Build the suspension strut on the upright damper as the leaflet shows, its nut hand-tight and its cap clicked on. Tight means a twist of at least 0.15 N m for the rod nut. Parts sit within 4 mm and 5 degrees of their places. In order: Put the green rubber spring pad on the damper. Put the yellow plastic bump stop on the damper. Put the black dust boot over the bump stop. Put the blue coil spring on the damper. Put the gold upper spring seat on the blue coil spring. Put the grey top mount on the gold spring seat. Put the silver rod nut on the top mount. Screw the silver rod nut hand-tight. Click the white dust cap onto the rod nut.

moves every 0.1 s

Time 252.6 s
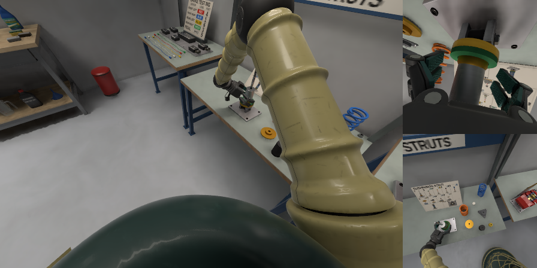C550 R576636437582557505494500600105e535520350

R483486495e498488494
R477478492500500501500e506481492
R473471485500501501500e503474487
R471469476500504500500e492473484
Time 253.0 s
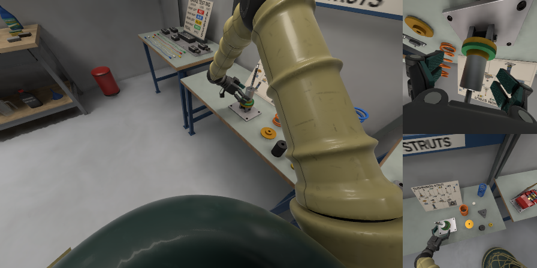C550 R566627432581558505494500600105e535512346

R476472469500510500500e500478487
R483479465500515500500e512484492
R492486465499518500500e512490496
R497490466499519500500e507493497
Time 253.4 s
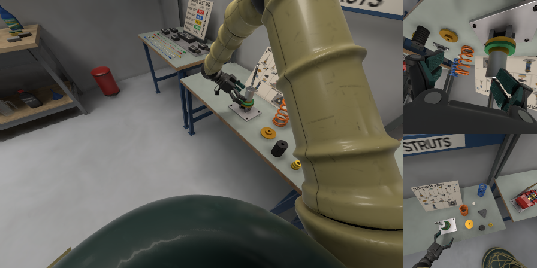C550 R559618418580558488516499599105e536503341

R499493466499519500500e505495498
R501495465499520500500e507495498
R505498466499520500500e510496499
R506499466500520500500e512496499
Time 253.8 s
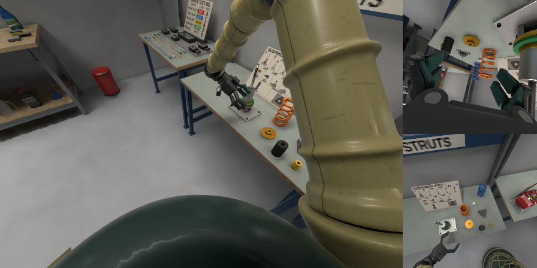C550 R560616403574558465543500590105e539500340

R507499467500520500500e514495499
R509498467499520500500e515494498
R511498468499519500500e518494498
R513499468499519500500
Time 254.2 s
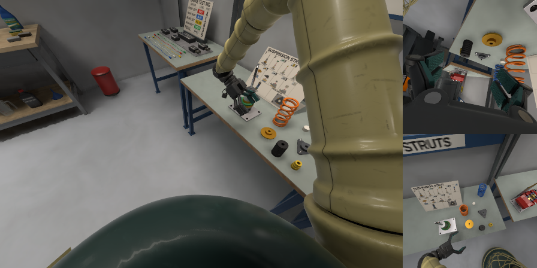C550 R564616388561558446566500575105e546497338

R515499469499520500500
R517499470499520500500
R519499472500520500500
R520498473500519500500
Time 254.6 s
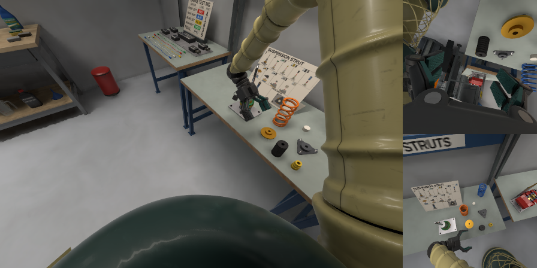C550 R571615376543558431585500553105e555494336

R522498474500519500500
R523499476500520500500
R524499477499520500500
R525499478499519500500
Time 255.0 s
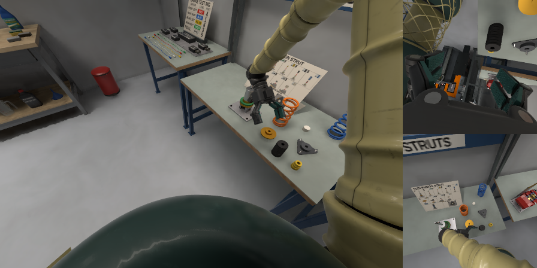C550 R581615365522557421596500527105e568491334

R525499480500518500500
R526498481500519500500
R528498482500519500500e537497489
R528499483500518500500
